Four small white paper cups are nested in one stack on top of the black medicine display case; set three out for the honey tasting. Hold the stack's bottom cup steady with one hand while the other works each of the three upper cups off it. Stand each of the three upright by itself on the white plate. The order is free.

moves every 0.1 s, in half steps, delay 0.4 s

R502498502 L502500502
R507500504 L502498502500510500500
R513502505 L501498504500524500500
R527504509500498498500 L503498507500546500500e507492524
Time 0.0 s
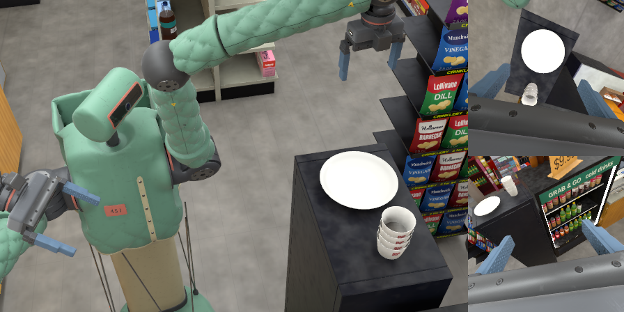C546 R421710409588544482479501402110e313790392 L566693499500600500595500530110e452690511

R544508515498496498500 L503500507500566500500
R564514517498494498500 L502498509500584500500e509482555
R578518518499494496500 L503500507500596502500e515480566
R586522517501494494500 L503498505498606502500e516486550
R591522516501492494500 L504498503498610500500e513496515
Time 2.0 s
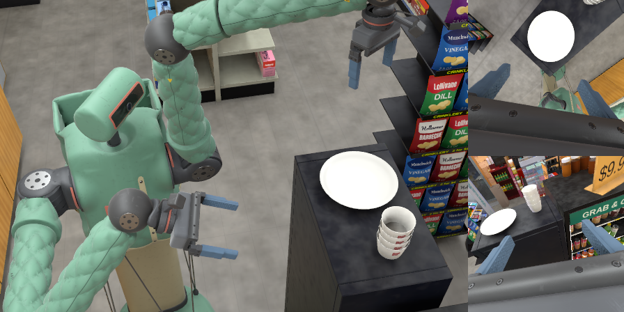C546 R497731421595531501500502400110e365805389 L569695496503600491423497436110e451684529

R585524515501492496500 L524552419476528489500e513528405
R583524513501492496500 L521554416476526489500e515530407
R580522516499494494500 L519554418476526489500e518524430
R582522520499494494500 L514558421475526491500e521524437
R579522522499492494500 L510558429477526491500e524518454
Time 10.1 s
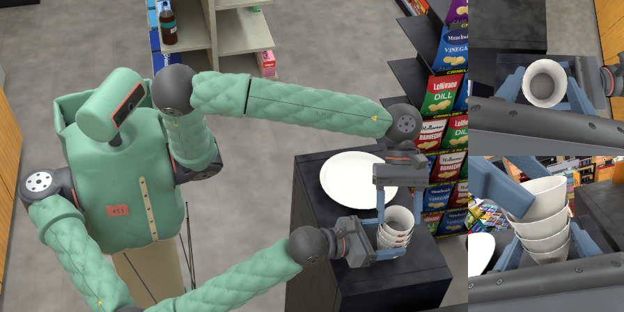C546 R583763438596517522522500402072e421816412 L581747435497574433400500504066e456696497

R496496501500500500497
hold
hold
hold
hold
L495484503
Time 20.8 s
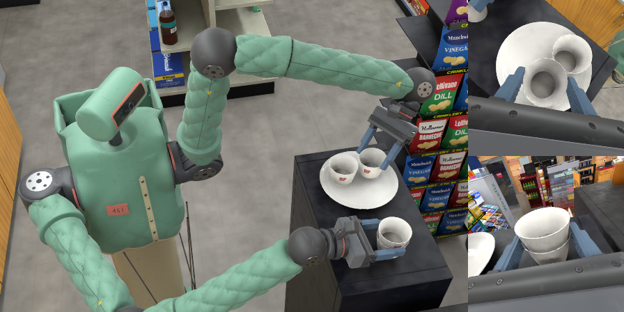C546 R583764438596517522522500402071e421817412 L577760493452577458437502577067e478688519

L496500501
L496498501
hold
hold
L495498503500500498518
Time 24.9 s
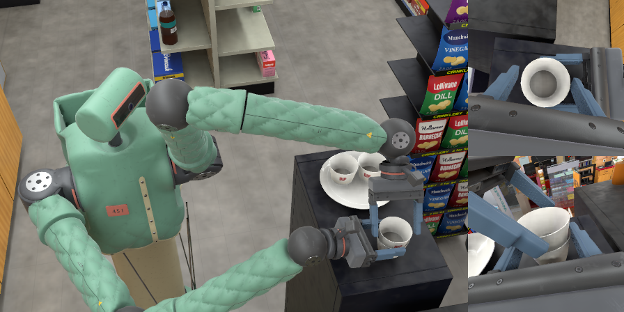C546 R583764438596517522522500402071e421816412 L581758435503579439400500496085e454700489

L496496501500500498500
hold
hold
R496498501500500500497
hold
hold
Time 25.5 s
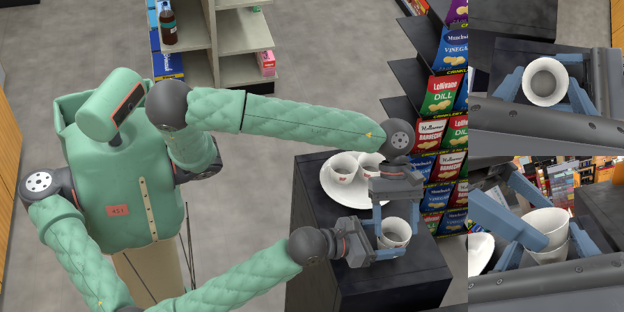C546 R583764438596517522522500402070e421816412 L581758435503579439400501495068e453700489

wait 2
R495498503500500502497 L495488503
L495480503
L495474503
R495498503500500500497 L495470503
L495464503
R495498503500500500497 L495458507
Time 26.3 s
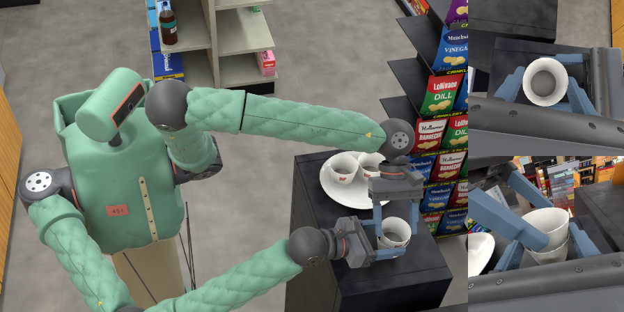C546 R583764438596517522522500403069e421816412 L581758435503579439400501495067e453700489

L491448525
L485446546
L477460575498498502500e500476543
L471482594e495472554
L471492604e494472562
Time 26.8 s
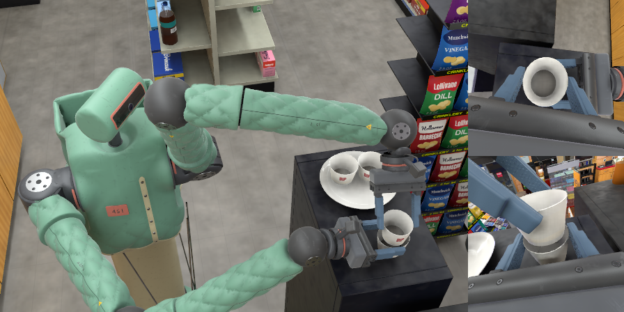C546 R583764438596517522522500403066e421816412 L581749436503579439400501495067e452699491

L472494600e493478554
L471498594e492484541
R496498499 L472506588e491488533
L479522565e503488533
L485536542e513492517
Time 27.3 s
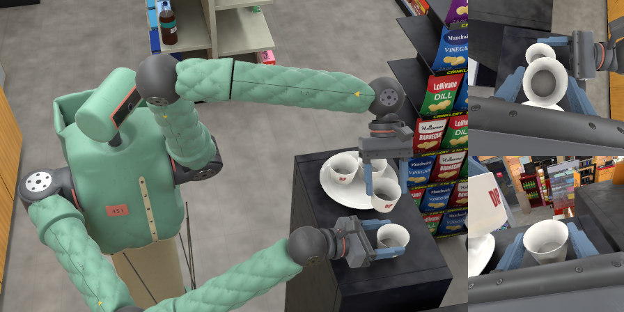C546 R583764438596517522522500403066e421816412 L575743458503578438400500495067e446691509

L492546521e516504479
L495548507e520510463
L496542501
R496498501 L495528503
L497512505
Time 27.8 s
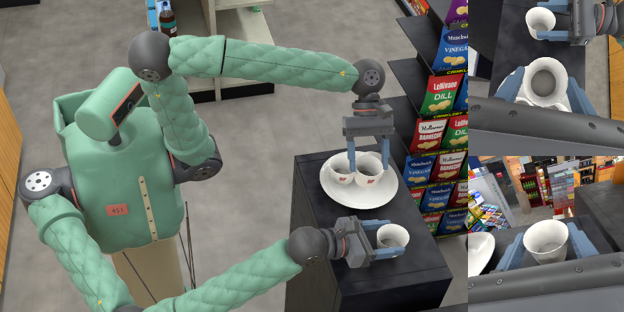C546 R583764438596517522522500403066e421817412 L570749475503578438400500495067e442688517

hold
hold
hold
L496502501502498498500e514502493
L496508499503498496500e515500499
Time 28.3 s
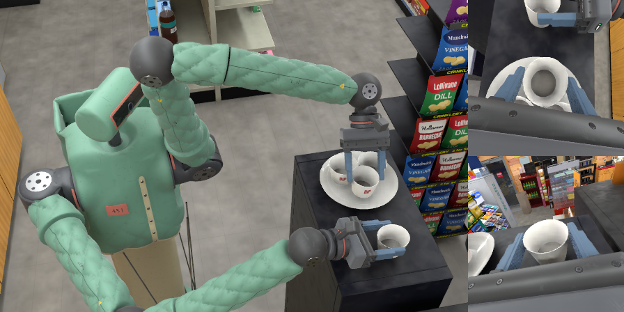C546 R583764437596517522522500403066e421817412 L570758475503579438400500495067e443689514

L496512499503500495500e513500495
L496514501e515502485
L496512501
L496510501
L497506504
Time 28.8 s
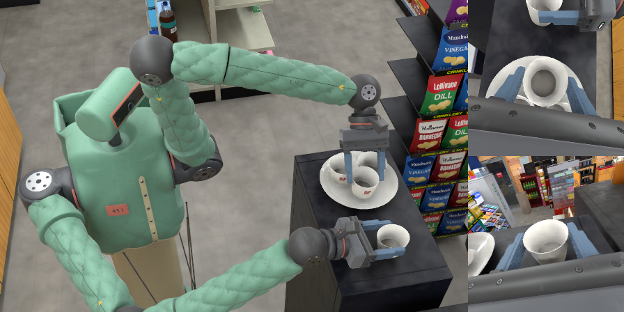C546 R583764437596517522522500403066e421817412 L570759475505579439400501494067e443689516

L497502504
hold
L496498501
hold
hold
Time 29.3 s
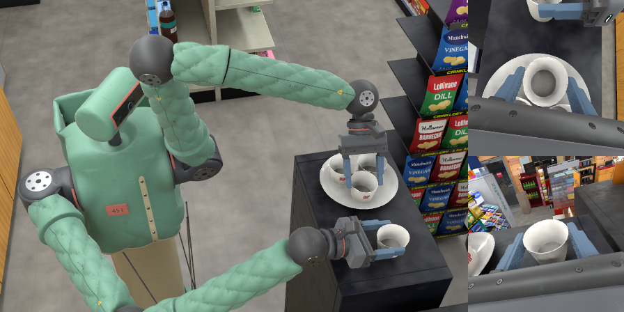C546 R583764438596517522522500403066e421817412 L570763475506580440400503494067e443689515

L495494503
hold
hold
hold
hold
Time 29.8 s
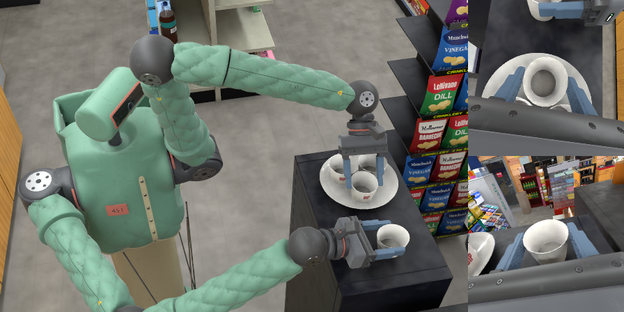C546 R583764438596517522522500403066e421817412 L570763475506580440400503494067e443689515

hold
hold
hold
hold
R495498503500500500523 L495496503500500500518
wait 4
R495494503
R489494502 L496492501
R480494500 L496484501
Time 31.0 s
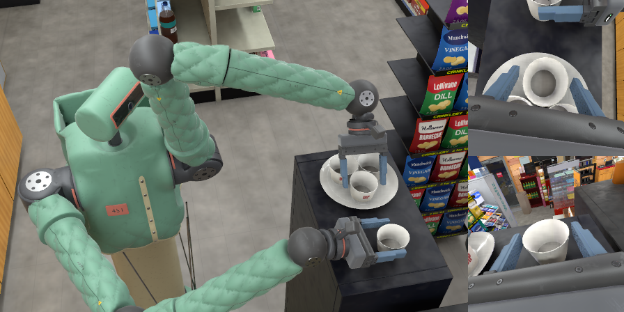C546 R583764438596517522522500403089e421817412 L570763475506580440400502494085e443689515

R460492494 L496468501
R437490489 L495450503e510498502
R417482485 L493430513e509492524
R403470485 L494414531e508490530
R403462485 L495412546
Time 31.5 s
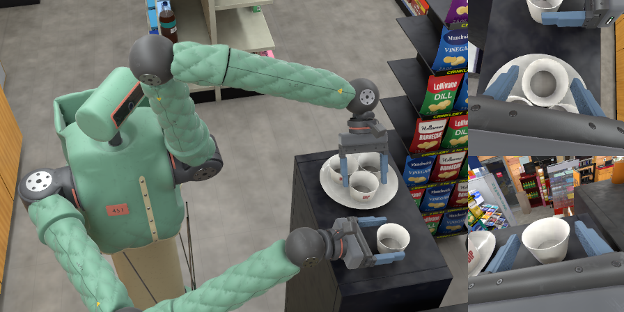C546 R579764437596517522522500402089e418817410 L571760475506580440400503494085e442689515

R413458487 L494424550e509500498
R435466489 L496444540e509502487
R458478494 L499464524
R478488496 L500482512
L499492506
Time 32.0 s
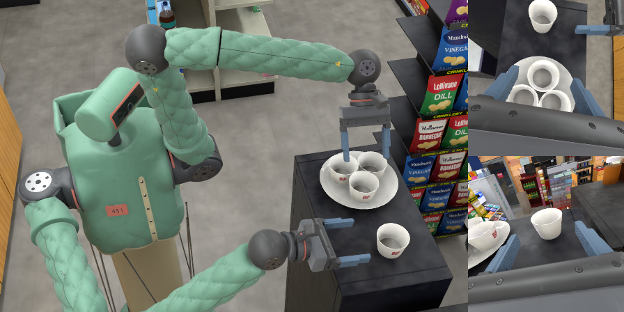C546 R557757432596517522522500402089e402818400 L570740483506580440400503494085e440687523

hold
hold
hold
hold
hold
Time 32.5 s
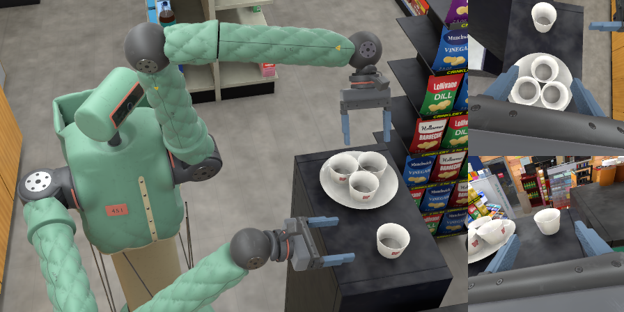C546 R552754430596517522522500403089e398817399 L570736486505580440400502494085e440686524

L495496503
R498498502
hold
hold
hold
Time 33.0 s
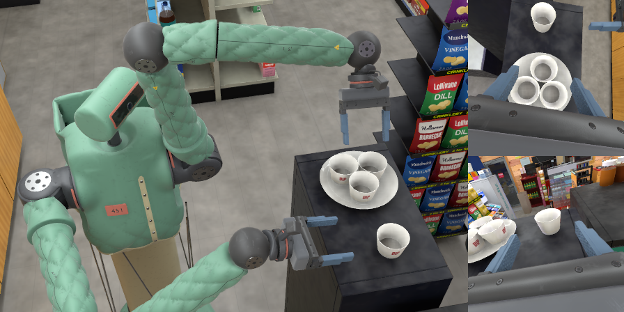C546 R551754431596517522522500403089e398817399 L569735486506580440400503494085e439686524

hold
hold
R495496503
hold
hold
hold
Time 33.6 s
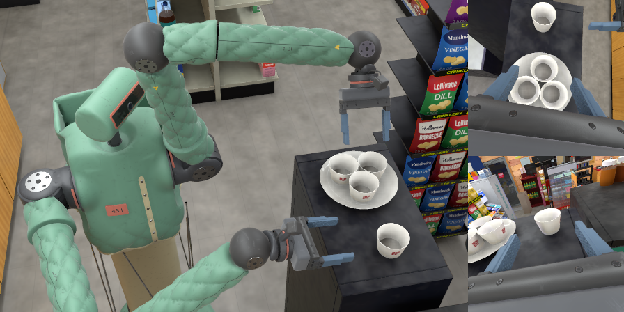C546 R551754430596517522522500403089e398817399 L570735486506580440400503494085e439686524

hold
hold
hold
hold
hold
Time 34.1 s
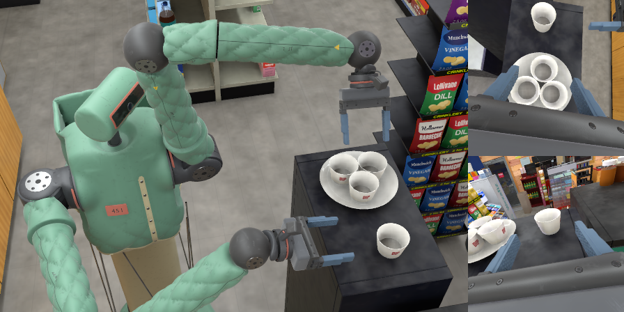C546 R551754430596517522522500403089e398817399 L570735486506580440400502494085e439686524

hold
hold
hold
hold
hold
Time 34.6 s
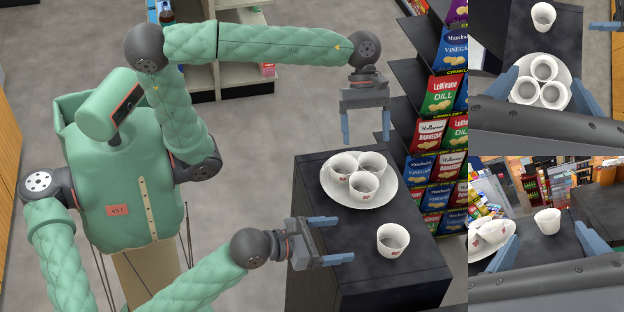C546 R551754431596517522522500403089e398817399 L570735486506580440400503494085e439686524

done
